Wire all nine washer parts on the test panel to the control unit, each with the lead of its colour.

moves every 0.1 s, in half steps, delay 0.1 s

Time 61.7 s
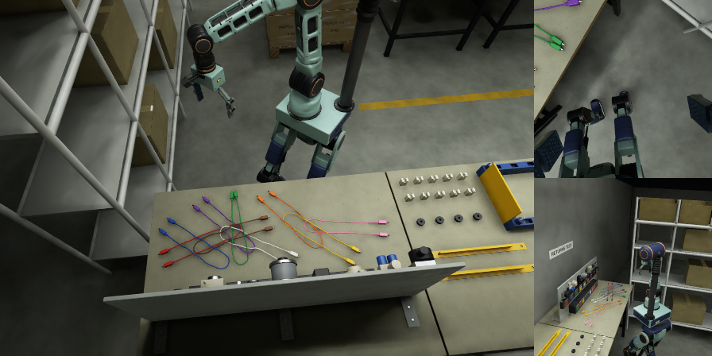C558 R445714461500600500419500559138e525626493

hold
B501498503
B502494512
B504489525
B506484537
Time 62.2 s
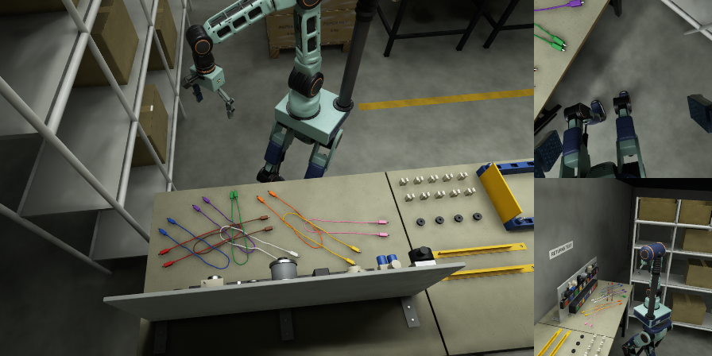C558 R445714459500600500418500557138e524626493

B509479548
B511475556
B512471564
B513469569
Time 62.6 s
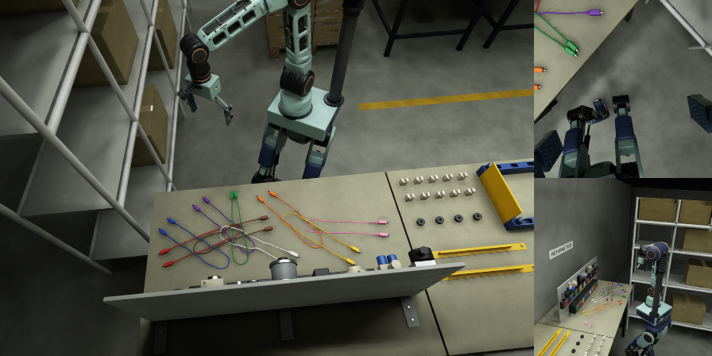C558 R442714447500600500410500544138e516626493

B514467574
B515466576
B515466576
B514468574
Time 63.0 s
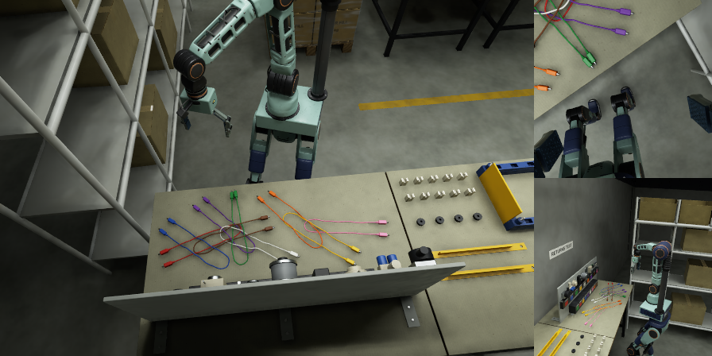C558 R441714430500600500402500522138e503626492

B513470569
B512472563
B511475555
B509480546
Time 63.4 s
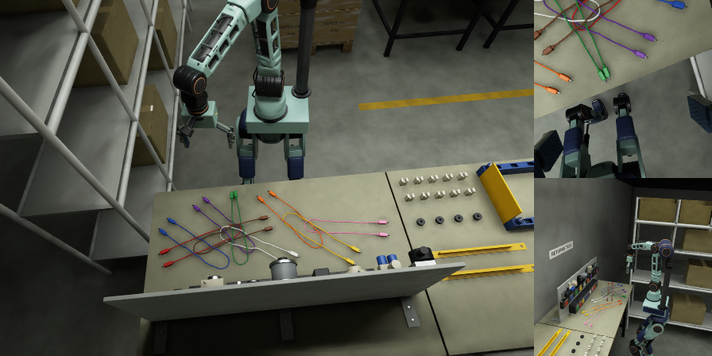C558 R444714414500600501400500502138e491626487

B506485535
B503490523
B501495511
hold
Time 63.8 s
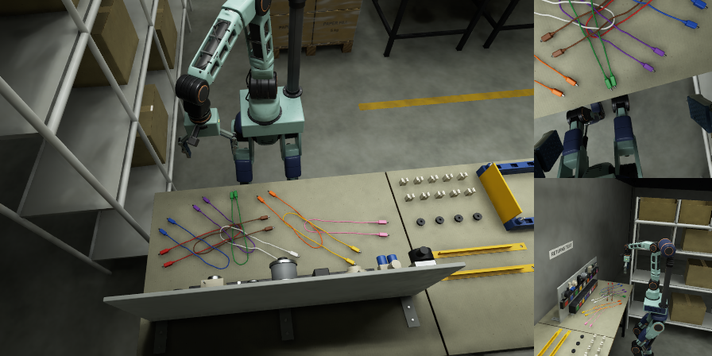C558 R446714407500600501400500492138e486626484

hold
hold
hold
R521508488497496499460
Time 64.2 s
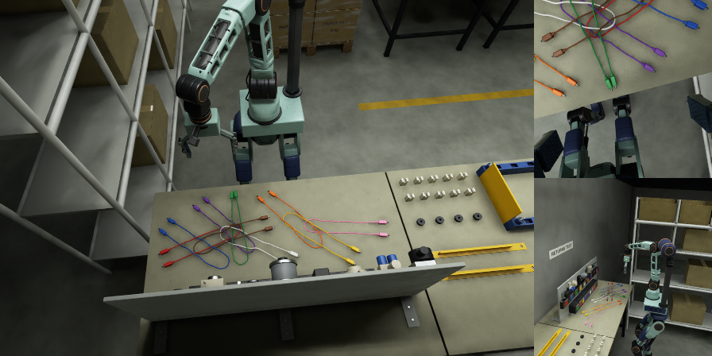C558 R446714408500600500400500492138e485626484

R546516475494494499460
R569526459492490498460
R585532451489484498460
R596536446487480499460
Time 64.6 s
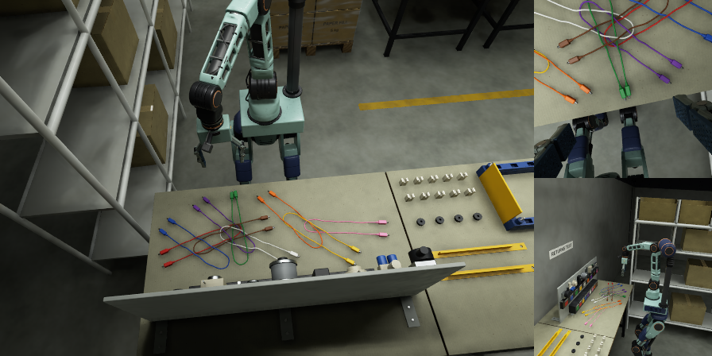C558 R457718401501600495401500486108e486626484

R598536445486480497460
R599536443484478494460
R597534443481476493462
R598536445481476493500
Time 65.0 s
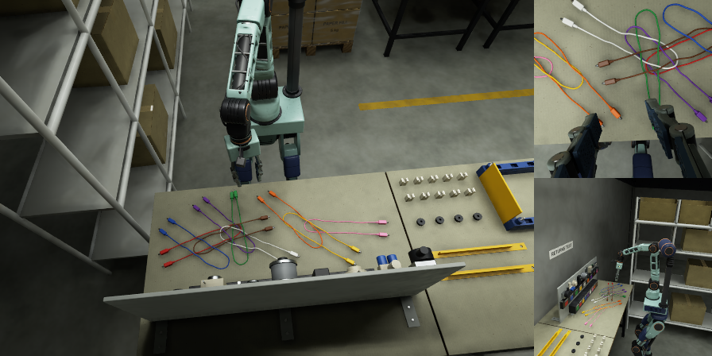C558 R479726388505599485405500470050e488627481

R598534442483474492500
R598536442482474491500
R598536442481474489500
R598534445482472488500
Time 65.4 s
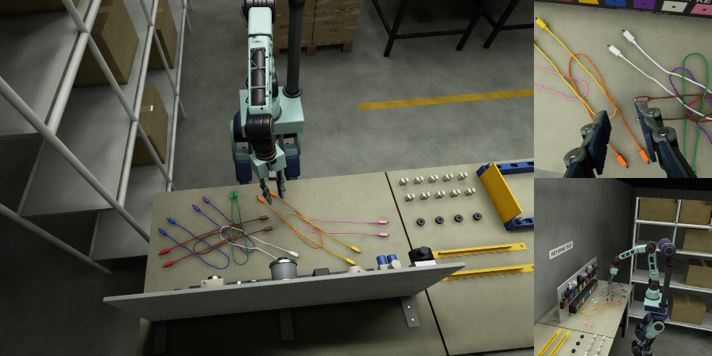C558 R501735376514596475412500452034e491628473

R599534443482472488500
R598536442482474488500
R598534442483474485500
R598534442484474487500
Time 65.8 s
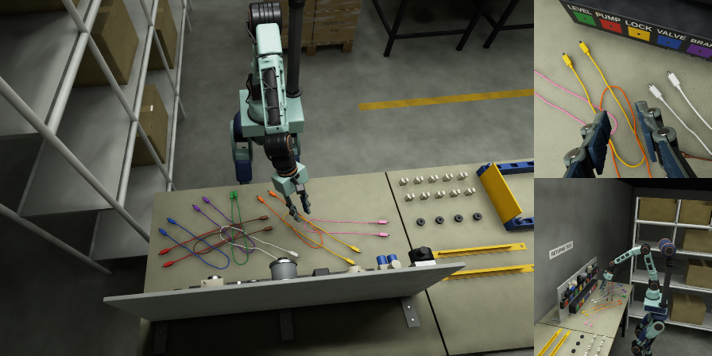C558 R523742364528590468424500435034e494631462

R598536442486474486500
R597538443487476484500
R592542443487478484500
R585550448488480486500
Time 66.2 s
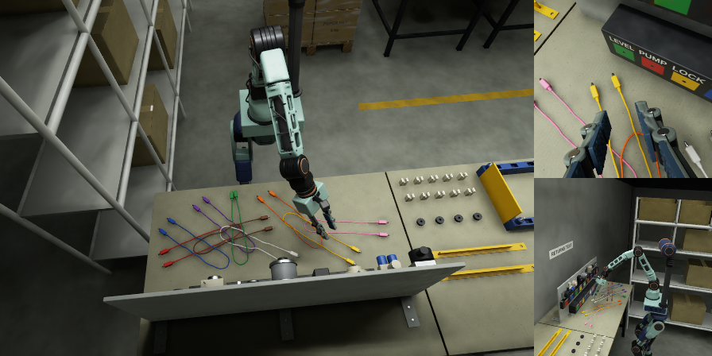C558 R544751351543584467438501422034e496639445

R575556455491482489500
R556562465492486491500
R537566476493490490500
R514562486496494493500
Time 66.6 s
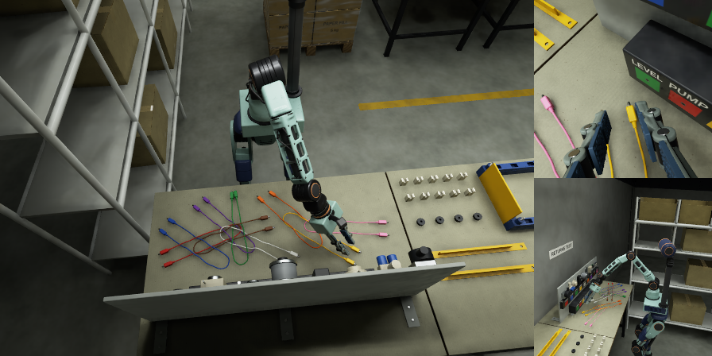C558 R559764343553579468448500415034e495651428

R501554494498496497500
R499530498e485522481
Re494508494
R499500498497500499500
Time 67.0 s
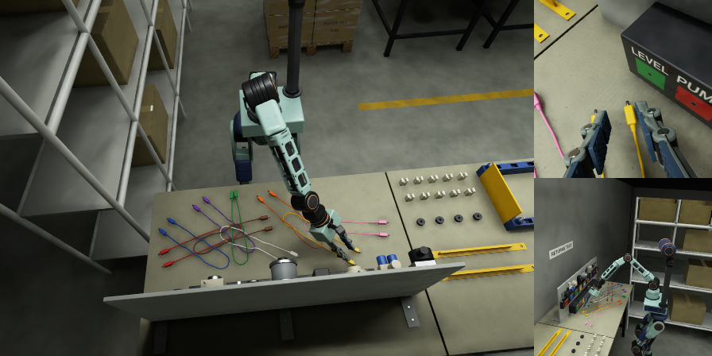C558 R561774342556577469450501413034e490660420

hold
R497502499500500500500
R502504499
R507518493500502500500
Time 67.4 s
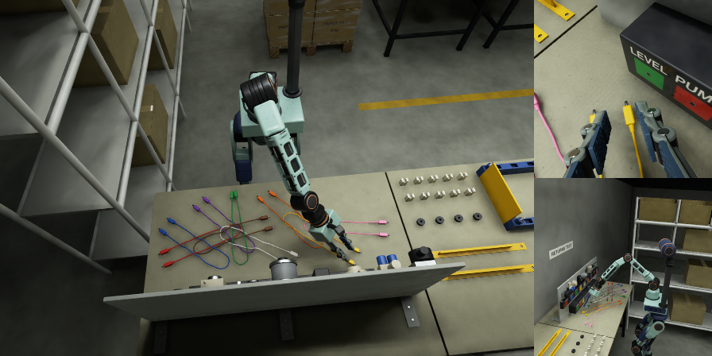C558 R560774342556577468450500413034e489660420

R513534487
R513542487500502500500
R508540490500502500500
R504534495500502500500
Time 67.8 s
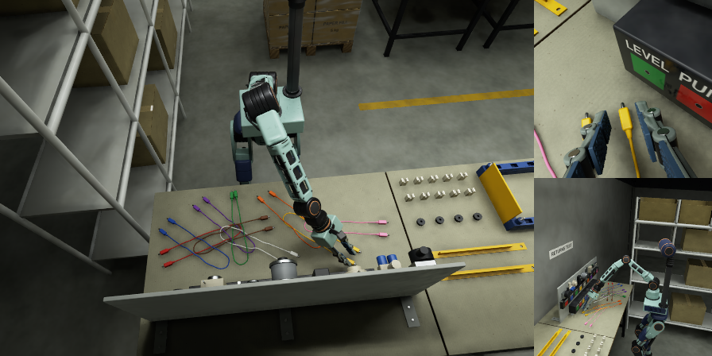C558 R563781339555577467449500414034e490665416

R501530497
R500518500
R500506500
hold
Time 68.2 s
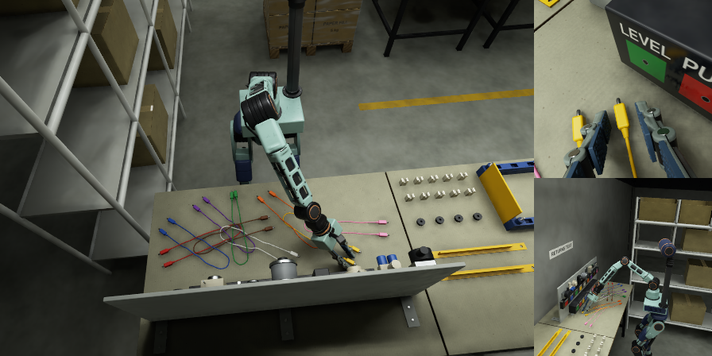C558 R563786339555577467449500414034e489670413

R500500500500500500466
hold
hold
hold
hold
